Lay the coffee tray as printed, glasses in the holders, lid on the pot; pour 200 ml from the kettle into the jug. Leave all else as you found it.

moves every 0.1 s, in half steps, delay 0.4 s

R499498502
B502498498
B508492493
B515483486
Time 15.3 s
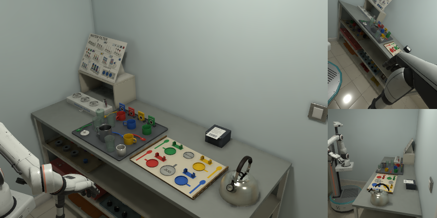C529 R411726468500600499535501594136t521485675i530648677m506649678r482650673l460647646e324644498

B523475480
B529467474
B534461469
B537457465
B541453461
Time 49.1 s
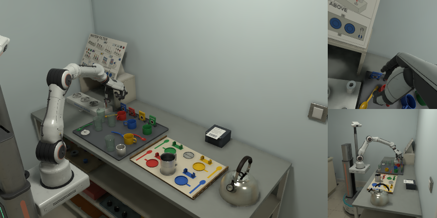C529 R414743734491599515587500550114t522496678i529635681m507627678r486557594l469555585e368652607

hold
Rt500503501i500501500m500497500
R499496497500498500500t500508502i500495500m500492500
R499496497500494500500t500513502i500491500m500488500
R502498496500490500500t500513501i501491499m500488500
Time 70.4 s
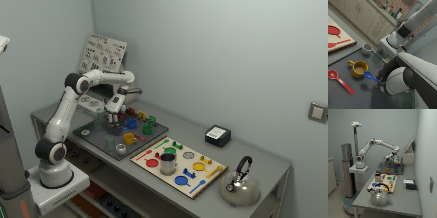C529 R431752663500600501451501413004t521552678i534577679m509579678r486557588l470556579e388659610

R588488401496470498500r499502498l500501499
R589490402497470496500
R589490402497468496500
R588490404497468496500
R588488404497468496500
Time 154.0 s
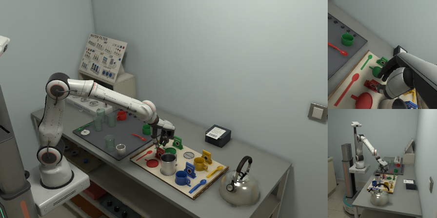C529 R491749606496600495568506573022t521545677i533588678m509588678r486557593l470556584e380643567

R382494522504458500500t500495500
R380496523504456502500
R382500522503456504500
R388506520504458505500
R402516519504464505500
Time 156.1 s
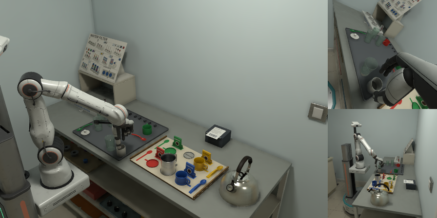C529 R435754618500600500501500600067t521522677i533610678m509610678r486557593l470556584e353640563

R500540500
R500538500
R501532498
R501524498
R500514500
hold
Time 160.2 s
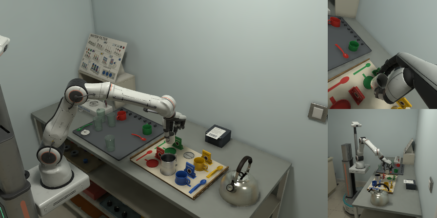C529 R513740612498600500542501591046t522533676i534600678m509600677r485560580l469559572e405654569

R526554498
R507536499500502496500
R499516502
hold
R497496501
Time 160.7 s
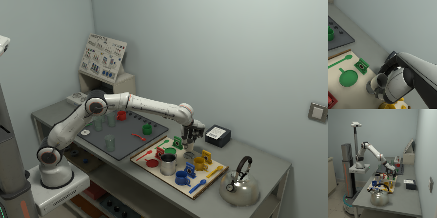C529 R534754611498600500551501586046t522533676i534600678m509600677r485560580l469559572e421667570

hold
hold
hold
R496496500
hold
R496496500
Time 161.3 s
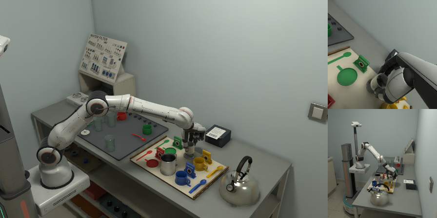C529 R534756611500600500551500586046t522533676i534600678m509600677r485560580l469559572e421667570

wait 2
R496506500
R493516501
R493522501
R496520500
R497518501
R498516499
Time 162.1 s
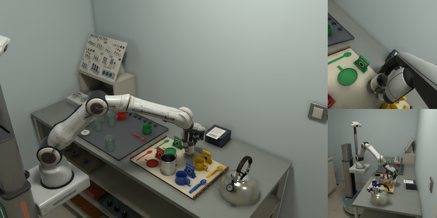C529 R533758611500600500551500586046t522533676i534600678m509600677r485560580l469559572e421667570

R498510499
R496506498
R496502500
hold
hold
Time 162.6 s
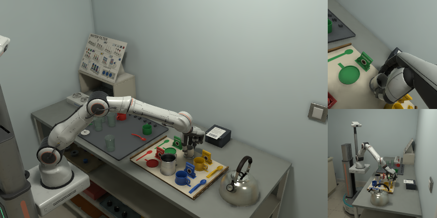C529 R533763611500600500551500586046t522533676i534600678m509600677r485560580l469559572e422668571

hold
hold
Rt501514498i499493499m500494499
Rt500505500i500497500m500498500
Rt500499500i500501500m500501500
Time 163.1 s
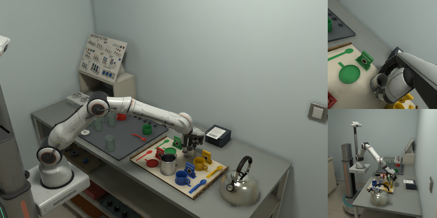C529 R533764611500600500551500586046t522533676i534600678m509600677r485560580l469559572e422668571

Ri500501500
Rt500499500i500502500m500502500
Rt500498500i500502500m500502500
Rt500494500i500506500m500506500r500499502l500499502
Rt500489500i500510500m500511500r501496504
Rt500491500r500498508l501497507
Ri500505500r500499506l501499504
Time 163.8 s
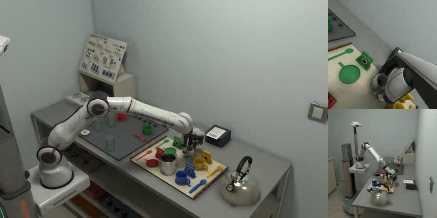C529 R533764611500600500551500586051t521530677i534603678m509602678r485560580l469559572e422668571

Rr500500504l501498507
Rr500500503l501499506
R498496499r500500503
R498484499r500500503
R496468500r500500503l501500501
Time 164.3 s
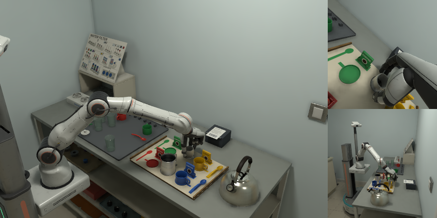C529 R533764611500600500551500586071t521520677i534612678m509613678r486558587l469557578e422668571

R492446503r500500503
R485434508500498500500
R458436521500496500500
R428448535500492500500
R403462547500490500500
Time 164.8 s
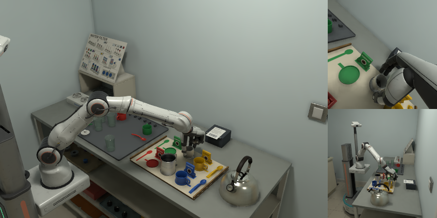C529 R533760611500600500551500586072t521520677i534613678m509613678r486557592l470556584e420666570

R392474552500490500500
R386486554499488502500
R383492556499486502500
R385496557501488503500
R383496556501488503500
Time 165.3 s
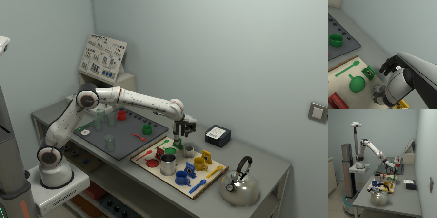C529 R516746620501600500546499589072t521520677i534613678m509613678r486557594l470556584e404653572

R385496555501488503500
R385496555499488502500
R388496554501488503500
R388496554501488503500
R388496554501488503500
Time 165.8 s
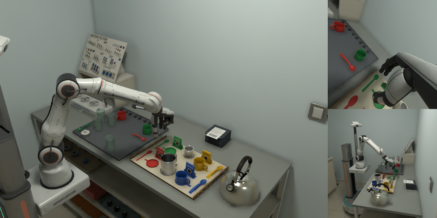C529 R485744636501600500536499593072t521520677i534613678m509613678r486557594l470556584e383644573

R385496555501488503500
R388498554501488503500
R387498556501488503500
R388496554501488503500
R388496554501488503500
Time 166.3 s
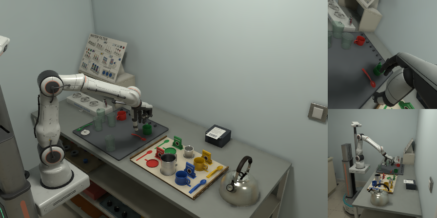C529 R455743651501600500526500597072t521520677i534613678m509613678r486557594l470556584e366641569

R388496554502488501500
R389496553502488501500
R388498554501488503500
R391500554503488504500
R399502551503488504500
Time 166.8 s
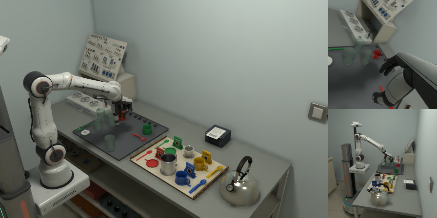C529 R421743669501600499514501599072t521520677i534613678m509613678r486557594l470556584e358640564

R414506543501490503500
R439510531502494501500
R464510517504496502500
R486506506
hold
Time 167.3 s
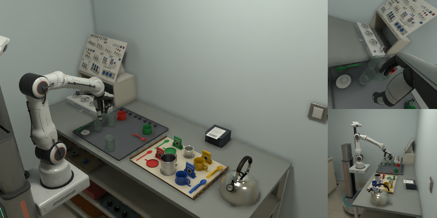C529 R395743682501600499504501600072t521520677i534613678m509613678r486557594l470556584e357640563

hold
hold
hold
R504498497
R504500497
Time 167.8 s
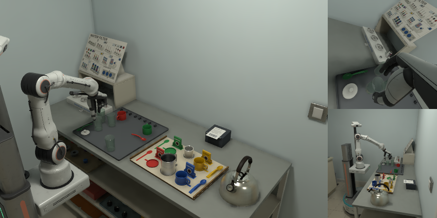C529 R388745686500600500501500600072t521520677i534613678m509613678r486557594l470556584e358640564

R504500497
hold
hold
hold
R502514501
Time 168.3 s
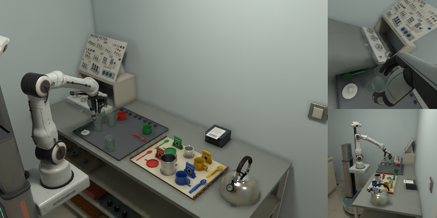C529 R389745686500600500501500600072t521520677i534613678m509613678r486557594l470556584e358640564

R505530503
R506542501
R504540500
R501536498
R501524498
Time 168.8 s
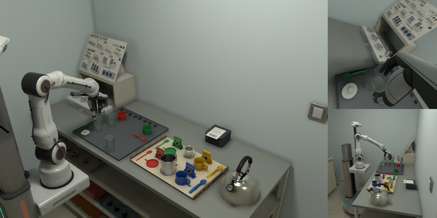C529 R389749686500600500501500600072t521520677i534613678m509613678r486557594l470556584e359640566

R501512498
R501502498
hold
hold
Rt500505500i500495500m500495500
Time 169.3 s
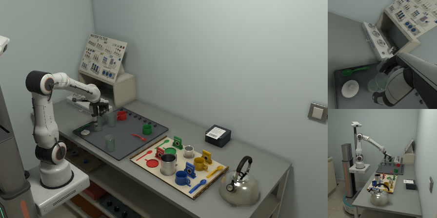C529 R390757686500600500501500600072t521520677i534613678m509613678r486557594l470556584e361640570

hold
Rt500505500i500495500m500495500
Rt500504500i500495500m500495500
Rt500504500i500495500m500495500
Rt500504500i500495500m500495500
Rt500504500i500495500m500495500
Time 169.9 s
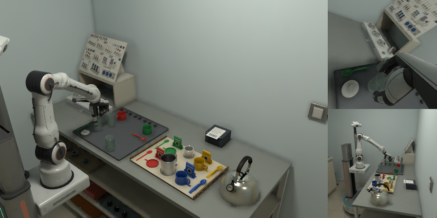C529 R390757686500600500501500600063t521524677i534608678m509608678r486557594l470556584e361640570

Rt500504500i500495500m500495500
Rt500500499i499500500m500495500
Rt500503500i500499500m500499500
Rt500508499i500497499m500499499r500500498l500500498
Rt501512499i500495499m500498499r500500496l500500496
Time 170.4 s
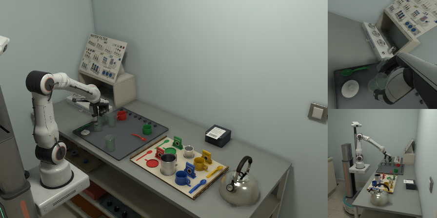C529 R390757686500600500501500600051t521528677i534601678m509600678r486557594l470556584e361640570

R501490498t501511498m500496499r500500496l501500496
R501476498t501511498i499494499m500495499r500500496l501501496
R505454496500502500500r500500496l501501496
R515432488i499493499m500494498r500501496
R540424476500504500500r500501496l500501497
R571434456499508502500r499501496l500501497
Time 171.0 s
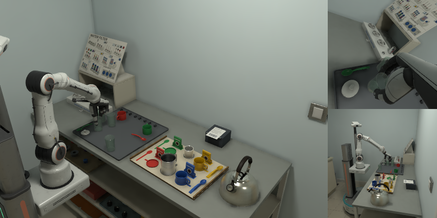C529 R390756686500600500501500600049t521530677i534601678m509601678r486557590l470556580e360640569

R594452441499512502500
R608468432498514499500i499494499m500495499r499501497l500501497
R611484429498514499500
R612492428498514499500r500502498l500501498
R614496429498514499500
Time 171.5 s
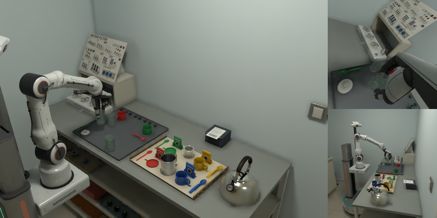C529 R401739679500600501506499600049t522530677i534600678m509600678r486558583l470558575e355640560

R615498427496514498500
R617498428496516498500r500502499
R614498429498516499500
R612498428498514499500
R615498427496514498500
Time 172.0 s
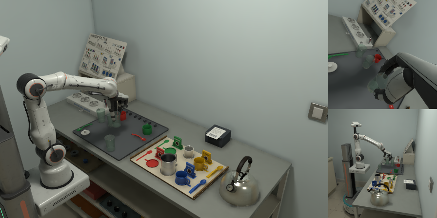C529 R431736660499600501519499598049t522530677i534600678m509600678r486560580l469559572e356640562

R614496429497514496500
R615496427499514497500
R615498427498516499500
R615498427498516499500
R611496429499514497500
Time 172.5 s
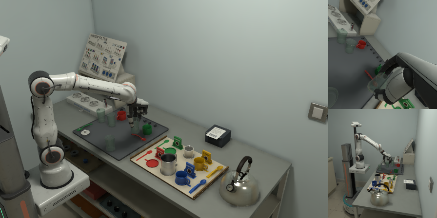C529 R461735640499600501533500595049t522530677i534600678m509600678r486561580l469559572e367641568

R611496429497514496500
R611498429497514496500
R611498429499516497500
R609496430499516497500
R605496433499514497500
